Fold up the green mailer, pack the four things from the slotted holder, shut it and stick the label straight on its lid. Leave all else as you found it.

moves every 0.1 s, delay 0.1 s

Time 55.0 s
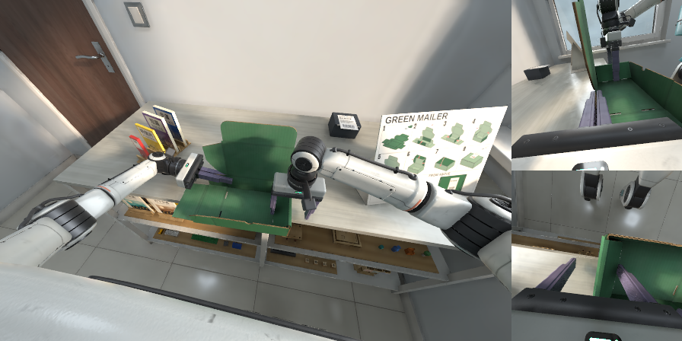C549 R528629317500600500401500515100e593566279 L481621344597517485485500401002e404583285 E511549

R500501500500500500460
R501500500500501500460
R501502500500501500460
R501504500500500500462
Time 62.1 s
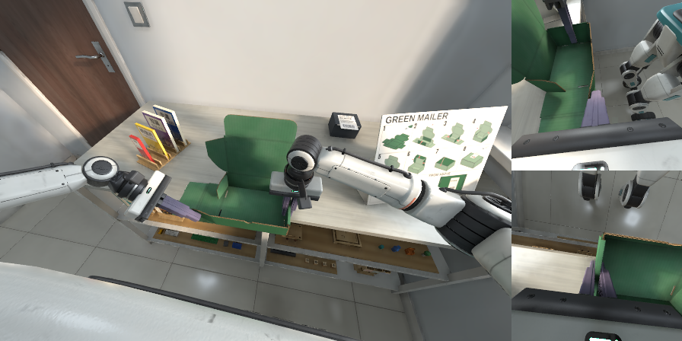C549 R527629317500600500401500516008e592566279 L458624311570571490486500401000e369548261 E511549

L525498518507499503500
L531496511507499506500
L533494502504499507500
L531494493500499508500
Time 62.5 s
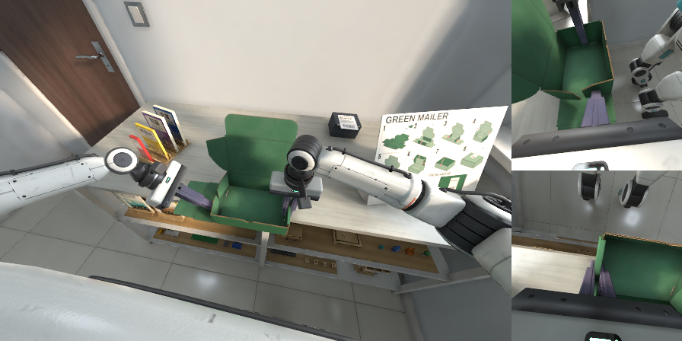C549 R527629317500600500401500516008e592566279 L468623319566575497486509401000e374555268 E511549

L526496485496499508500
L522497480492499508500
L515499480491500506500
L508499485493500504500
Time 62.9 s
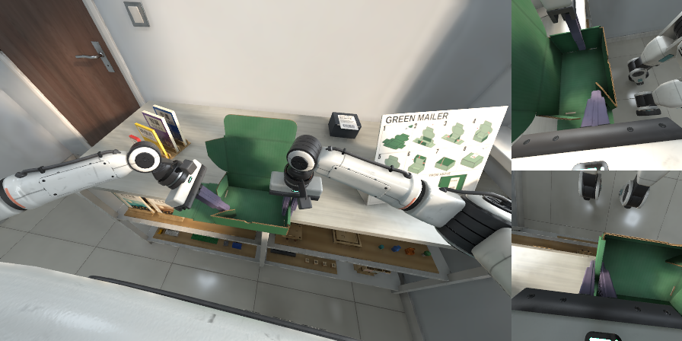C549 R527629317500600500401500515008e592566279 L480621314556582494487502401000e380561276 E511549

L498487497497500500500
L489473511501501497500
L483472516506501493500
L483479513510500490500
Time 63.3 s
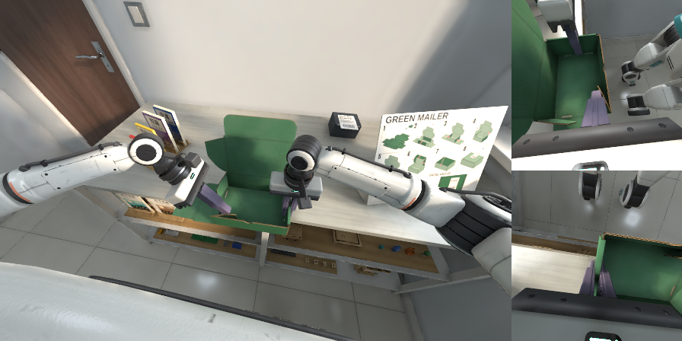C549 R527629317500600500401500515008e592566279 L480615313555583490486497401000e380559278 E511549

L487486509509500490500
L492492506506501493500
L495496504504500496500
L497497502502500497500
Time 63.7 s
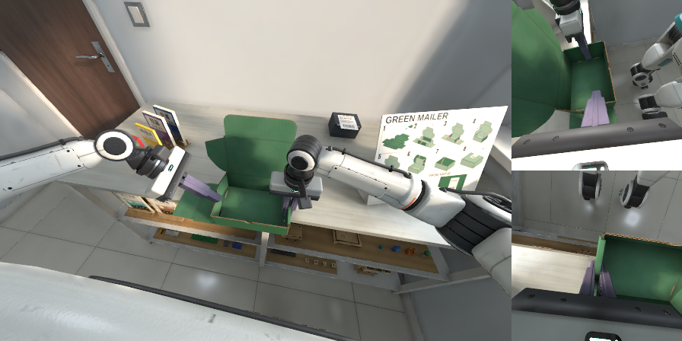C549 R527629317500600500401500515008e592566279 L474608317566575499486511402000e373552269 E511549

L499498501501500498500
hold
hold
hold
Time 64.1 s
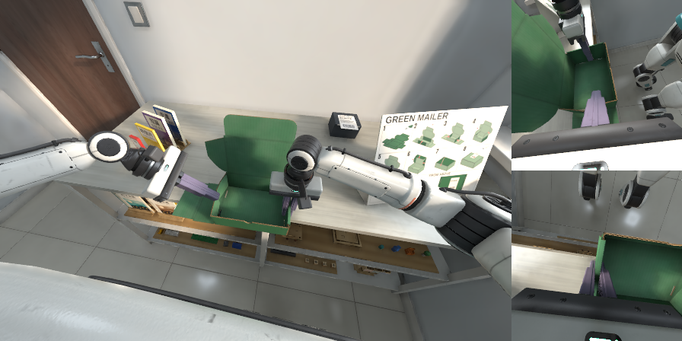C549 R527629317500600500401500515008e592566279 L473607317568573501487514402000e372550267 E511549

hold
Le501510497
Le502515496
Le503515497
Le503516496
